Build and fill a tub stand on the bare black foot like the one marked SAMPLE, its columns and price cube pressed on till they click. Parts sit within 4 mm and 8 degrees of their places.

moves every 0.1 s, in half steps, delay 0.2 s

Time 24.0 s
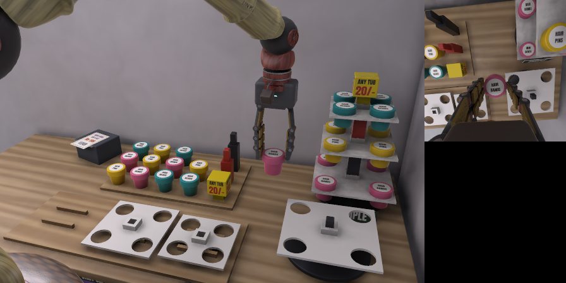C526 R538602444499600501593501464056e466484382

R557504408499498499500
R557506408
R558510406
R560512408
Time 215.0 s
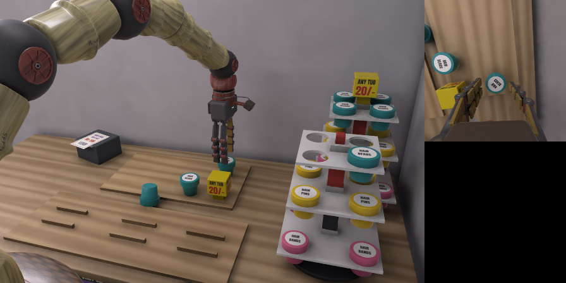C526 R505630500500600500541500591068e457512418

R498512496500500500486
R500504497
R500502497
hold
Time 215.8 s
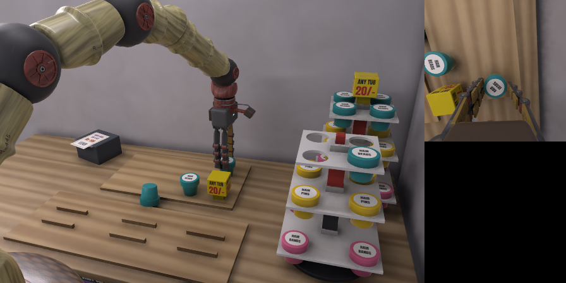C526 R505635500500600500541500591057e458514419

R500480497500500500496
R500460497
R504428490500506500500
R509408479500514500500
R522396465501528501500
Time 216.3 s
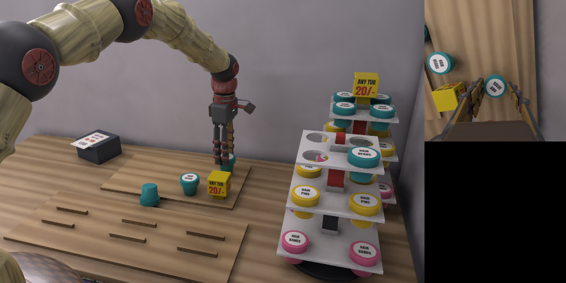C526 R505628500500600500542500591057e457510417

R530400454500542500500
R537410444499558501500
R538418439499568501500
R539428441499576501500
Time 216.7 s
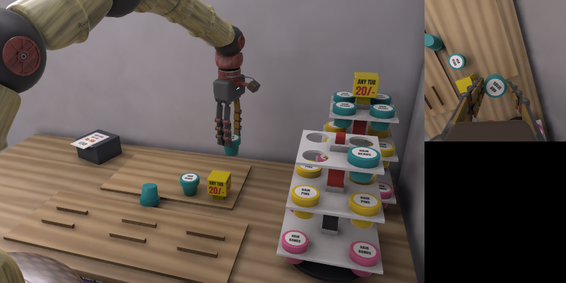C526 R511607491500600501566499575057e457497408

R537436444499578501500
R532444448499578501500
R531450450500578500500
R528454450500578500500
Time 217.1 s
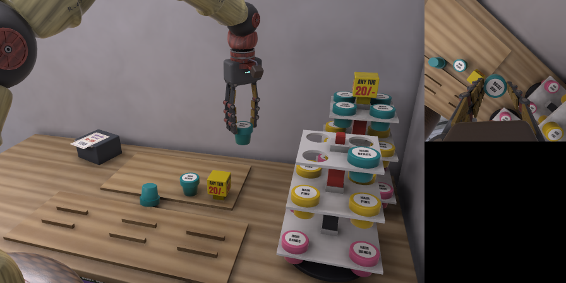C526 R519594480499600501596500528057e458489399

R528456452500578500500
R527458454499578501500
R527462454499578501500
R527462457499578501500
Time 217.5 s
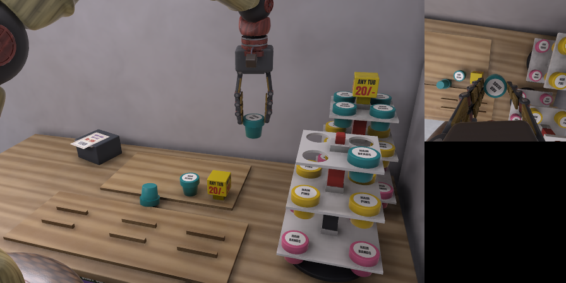C526 R525586470500600501596501472057e459484393

R527462457500578500500
R526462455500578500500
R524464454499578499500
R526462455499578501500
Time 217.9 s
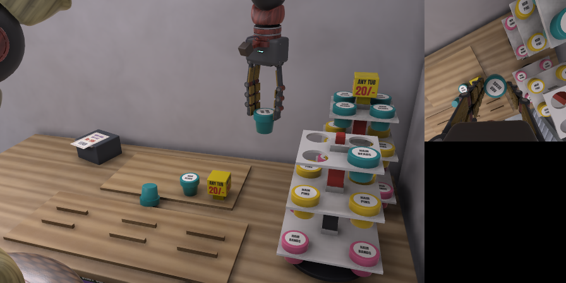C526 R531579461499600501566501425057e460480387

R526464455499578501500
R528464455500578500500
R527464454499578499500
R527462451500578500500
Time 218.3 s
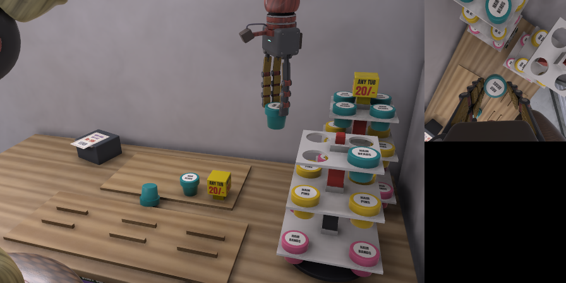C526 R538572452499600501514501401057e461478382

R528464450500578500500
R531464450500578500500
R532468445499578501500
R535470442500576500500
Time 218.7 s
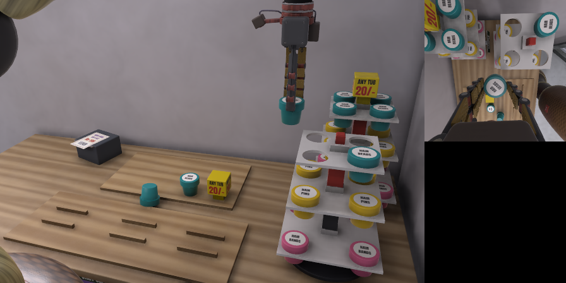C526 R545565442500600501459500409057e463475377

R535478440499572499500
R532494445499558499500
R526512455500544500500
R515522473500526500500
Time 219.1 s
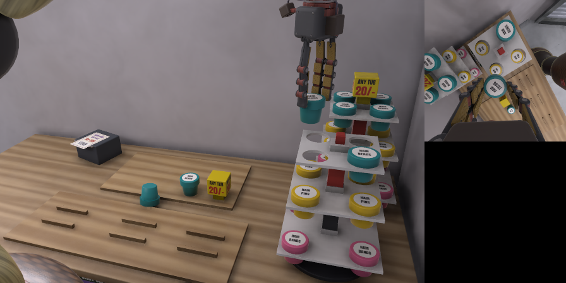C526 R553561430500600501420500441057e465475372

R504522487
R497512497499502499500
R496502499
hold
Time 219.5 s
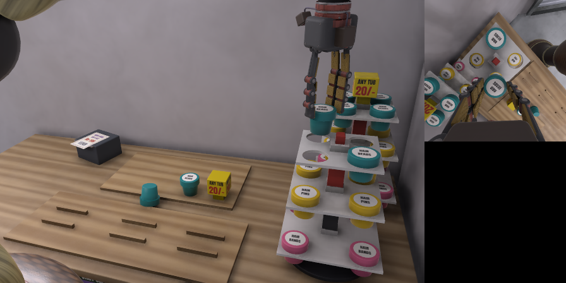C526 R555566427499600500413500451057e467476371

hold
hold
hold
hold
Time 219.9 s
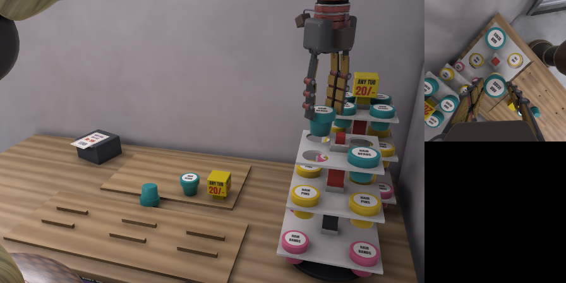C526 R555566427500600500413500451057e467476371

R494494500
R494494500
hold
hold
hold
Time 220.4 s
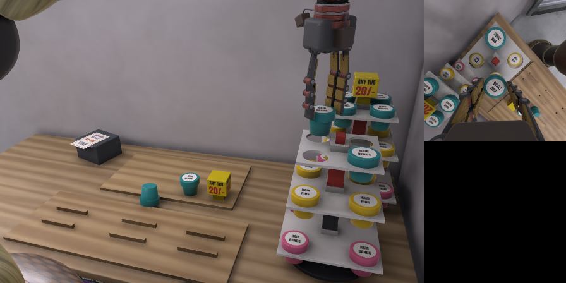C526 R555566427500600500413500451057e467476371

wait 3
R494508500
R493520502
R493528502
R494530500
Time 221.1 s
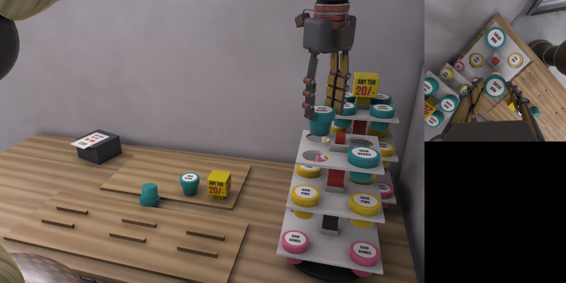C526 R555567427500600500413500451057e467476371

R496532499
R496530499
R499522499
R496514499500500500511
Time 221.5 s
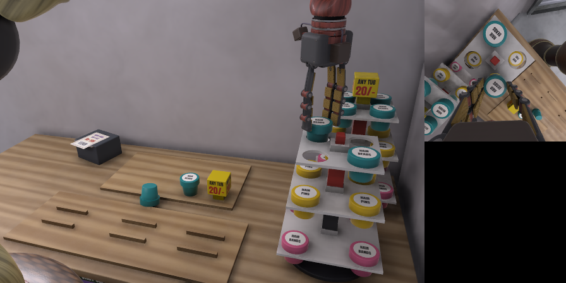C526 R554574427499600500413500451057e468477372

R496504499
hold
hold
hold
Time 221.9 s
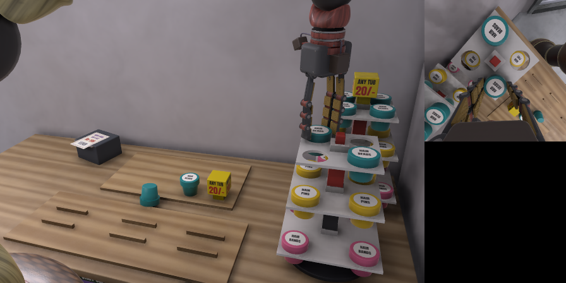C526 R554578427499600500413499451058e468478372

R499498499
hold
hold
hold
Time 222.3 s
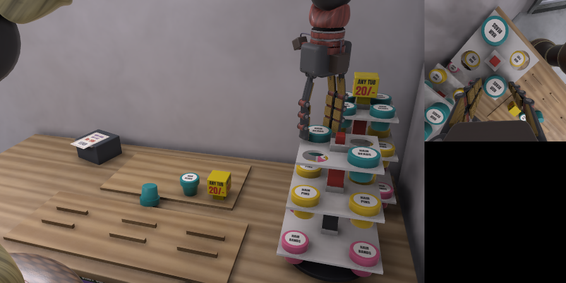C526 R554578427499600500413499451068e469478372

R496478499
R496458499
R492440500500498497500
R482440502498496496500
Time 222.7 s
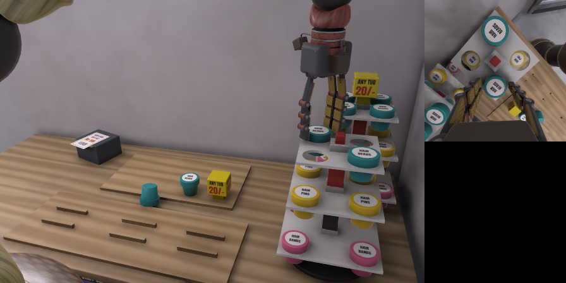C526 R554576427499600500413499451068e468477372

R462458508497488492500
R442482514494478486500
R424500519492472482500
R416502522492470479500
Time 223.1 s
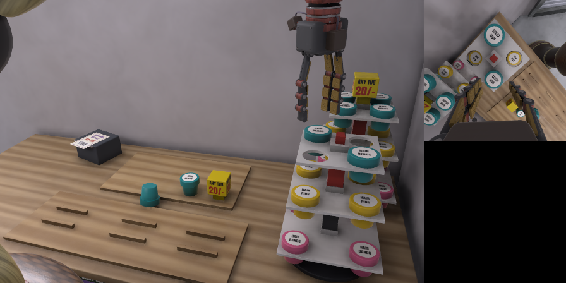C526 R550566428504600499416503445068e459471370

R413506520492470479500
R414506521494468480492
R416508522492468482500
R416508522491468480500
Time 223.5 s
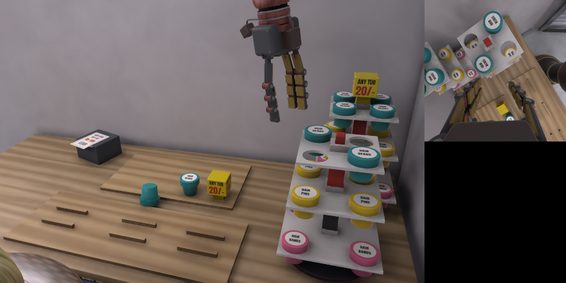C526 R533568433520598496431511428068e443464367

R416512522491470480500
R414516521492470482500
R416530519492470482500
R416544519492470482500
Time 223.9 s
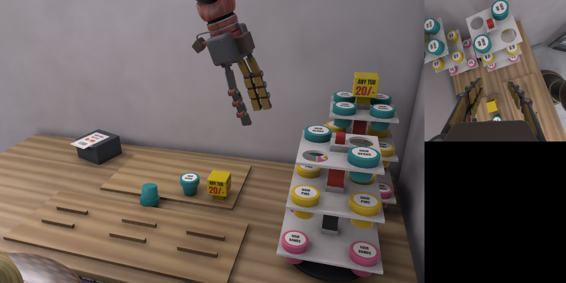C526 R515570438535594496451515414060e430461364

R417552518492470482500
R417552518492470482500
R417552518494470483500
R417552518494470483500
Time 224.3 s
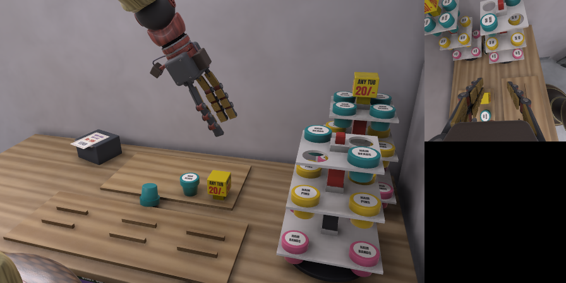C526 R497580442549587500474515405060e422462363

R420552518494470483500
R420552518492472482500
R420552518494472480500
R419552519495470482500
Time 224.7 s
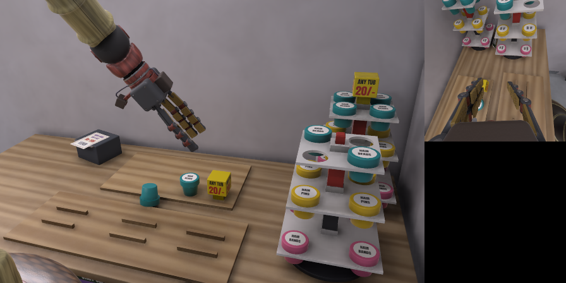C526 R480591446559580508497512401060e416466366

R417552518494470483500
R418550517494470483500
R419552519494470483500
R419552519492470482500
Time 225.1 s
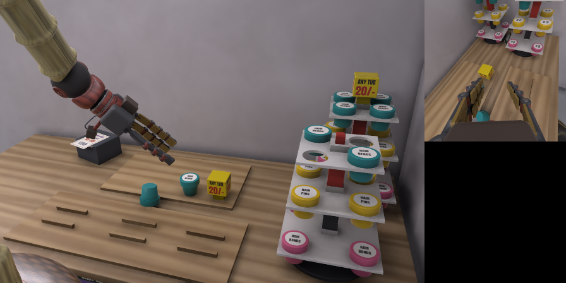C526 R462603450568572517519505402060e410473372

R417552518492470482500
R419552519494470483500
R423550518494472483500
R433548516494474486500
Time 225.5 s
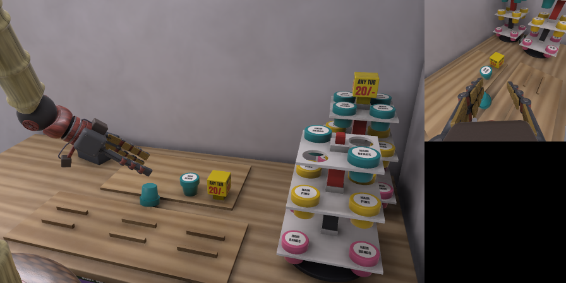C526 R444614455572563529540496408060e401482381

R458546515495480490500
R488544516497488494500
R509536514500494497500
R516524509
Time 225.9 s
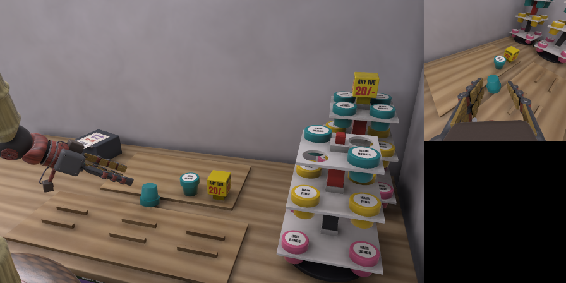C526 R432625459573557538553488416060e394491389

R511510500
hold
hold
hold
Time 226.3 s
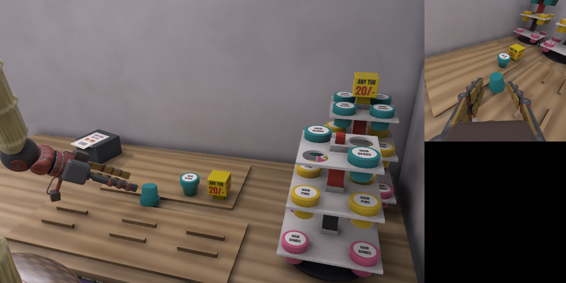C526 R435630461573556539554487417060e394495391

hold
hold
R504496498
hold
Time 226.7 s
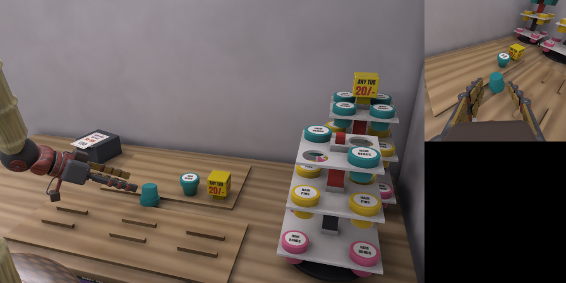C526 R435630460573556539555487417060e394494391

R504496498
hold
hold
hold
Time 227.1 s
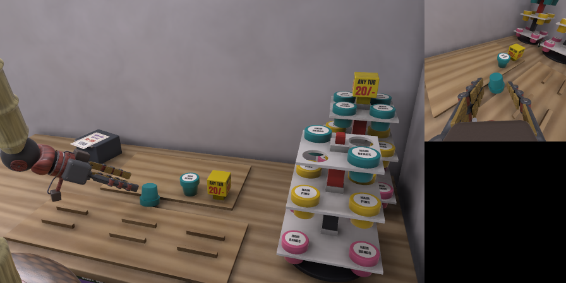C526 R435630461573556539554487417060e395494391

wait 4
R510504498e503508517
R520512502499500499500
R529520508
R530522509
R530518509
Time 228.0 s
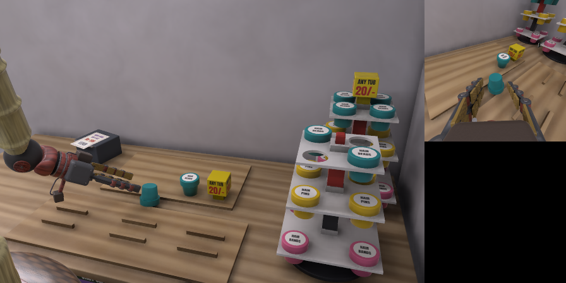C526 R438632461573556539554487417060e396496394

R527516509
R523514508
R519510507
R510502504
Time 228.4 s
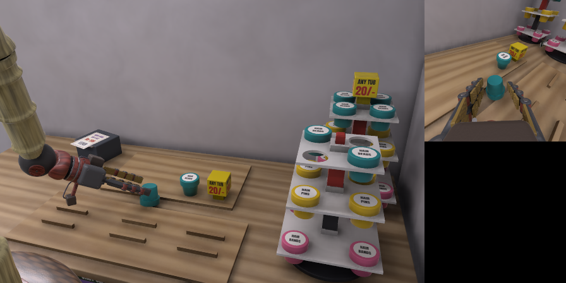C526 R444637464573556539554486417060e399500398

R503498500
hold
R501496496500500500479
hold
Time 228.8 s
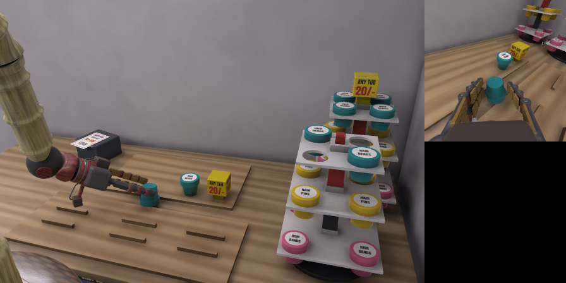C526 R445638465573556539554486417060e400501398

hold
hold
hold
hold
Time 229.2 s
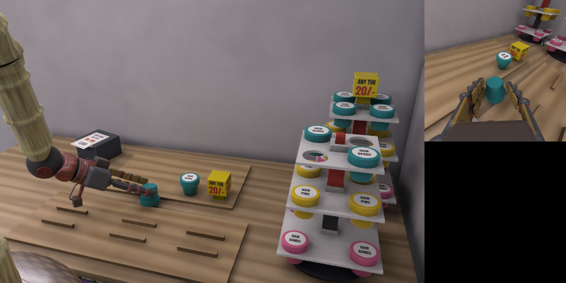C526 R445638465573556539554486417049e400501398

hold
hold
R500498497500500500493
R500498497500500500504
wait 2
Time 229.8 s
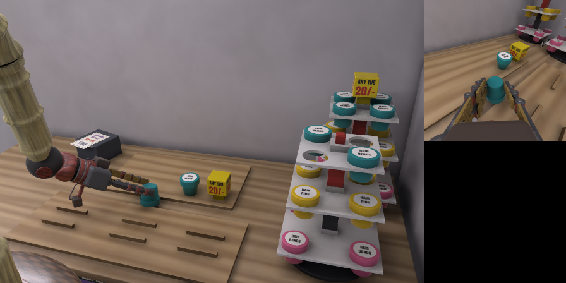C526 R445638465573556539554486417044e400501398

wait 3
R501480499500500503500
R503466500499502507500
R504464504500506514500
R506480505498510520500
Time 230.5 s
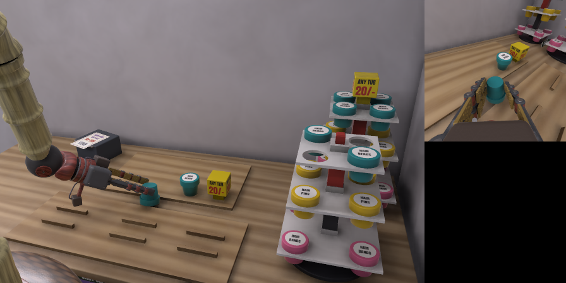C526 R445635465572558538554487417044e401498396

R507490513497514527500
R509498514494516533500
R509498514497518535500
R507498513497518535500
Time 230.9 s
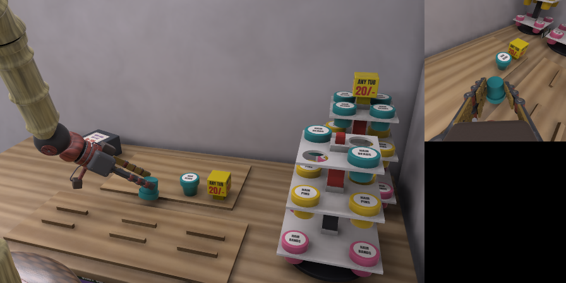C526 R447633468563571530548494413044e405491395

R507496513495516534500
R507498513495516534500
R506498514495518534500
R506500514495518534500
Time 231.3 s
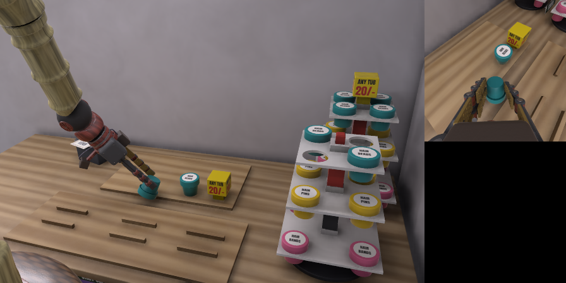C526 R448633471547586521537502407044e412486398

R506502514497518533500
R506504514497516533500
R505504513495516534500
R505504513497518535500
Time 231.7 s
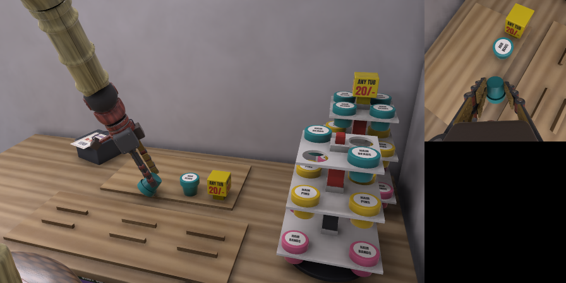C526 R449633475527596513524506403044e420482403

R505502513497518535500
R505502513498516534500
R505500513497516535500
R503498511497518535500
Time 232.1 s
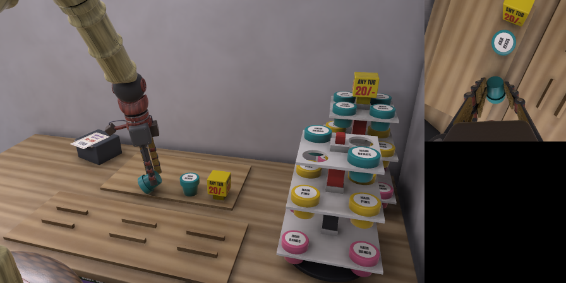C526 R451633479504600508510508401044e429483407

R505496513497518535500
R505494513497516535500
R505496513495516537500
R505496513494516536500
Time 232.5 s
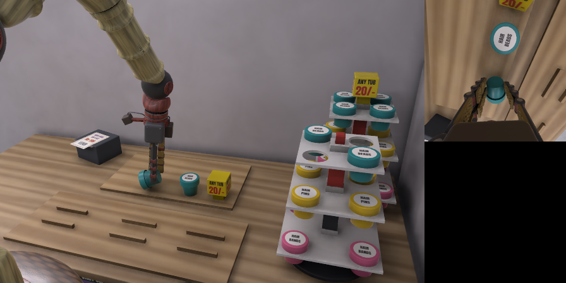C526 R452633483480598506496506400044e438488409

R505496513495518534500
R506496514497518535500
R506496511497516533500
R506496511498514531500
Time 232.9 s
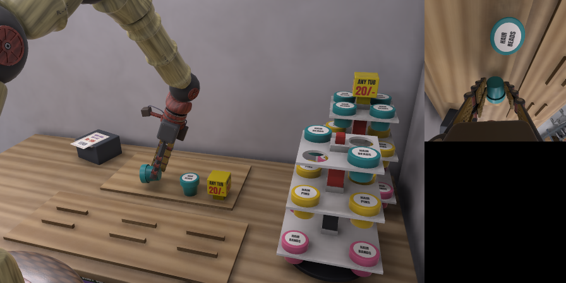C526 R453633486457590507483499402044e448496413

R505498510498512526500
R503502506498510520500
R502508504499508513500
R500514500499504507500
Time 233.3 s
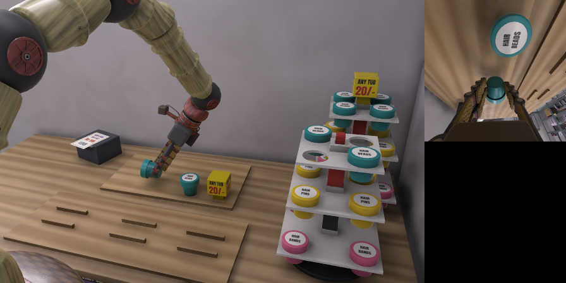C526 R454633489442581510475493403044e455504415

R500510500499502504500
hold
R500498497
hold
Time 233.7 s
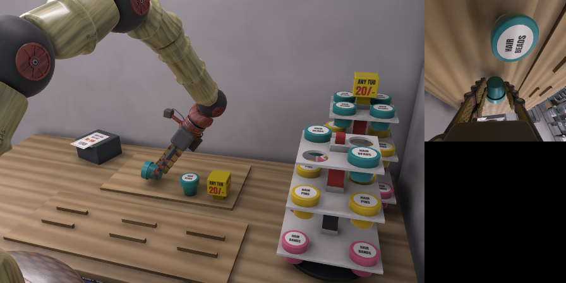C526 R454636490439578510473491404044e457507416

hold
hold
R500496497
R498496496
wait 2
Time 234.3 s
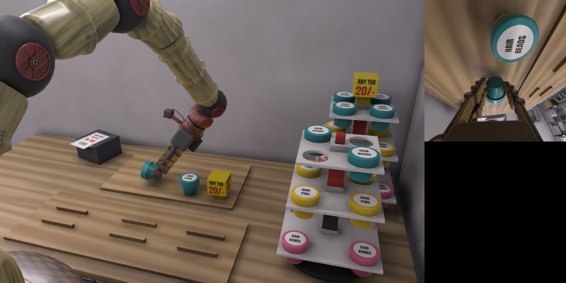C526 R454636489439578510473491404044e457507416

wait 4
R500498497
R501504499501500501500
R501508499
R501508499
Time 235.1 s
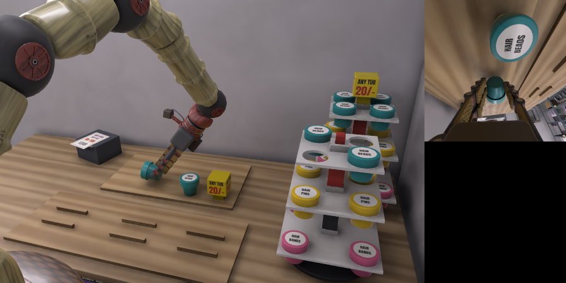C526 R454636489439578510473491404044e457508416

R501506499501500501500
R500506497
R500508497
R501508499
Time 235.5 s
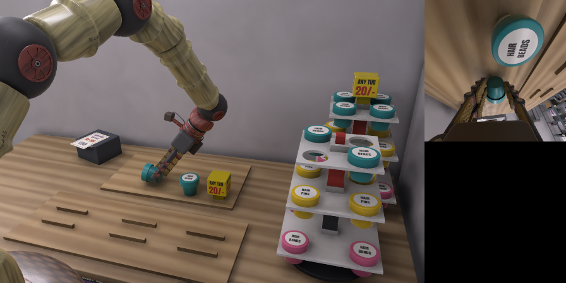C526 R454639489438578510473492404044e458510417

R501508499
R500496497
hold
hold
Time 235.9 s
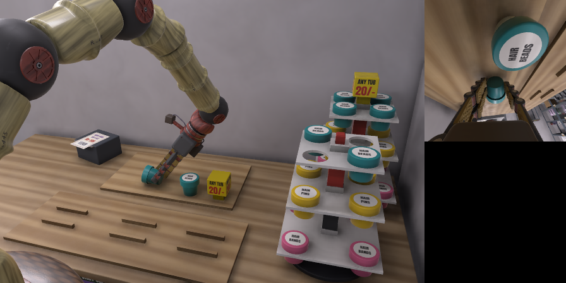C526 R454640489437577511473492404044e458511417

hold
hold
hold
R500496497500500500521
hold
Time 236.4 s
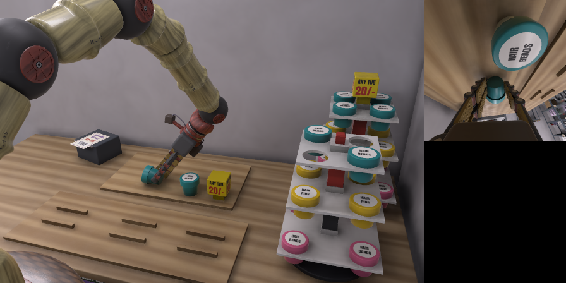C526 R454640489438578511473492404044e458510417

hold
hold
hold
hold
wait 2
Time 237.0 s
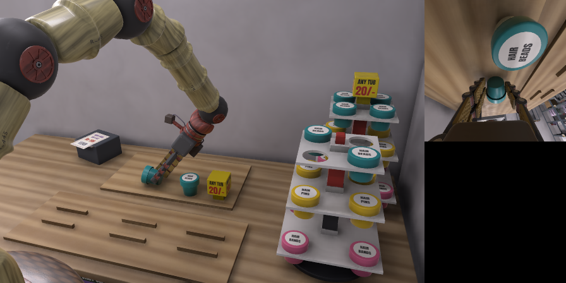C526 R454640489438578511473492404056e458510417

hold
hold
R508484497
R518470495
R527454492
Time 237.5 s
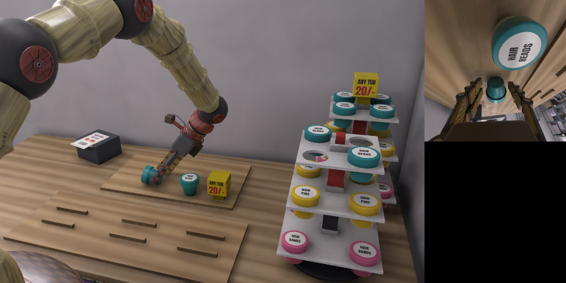C526 R454639489438578511473492404065e458510417

R529450489
R524456492
R517470494
R508484497
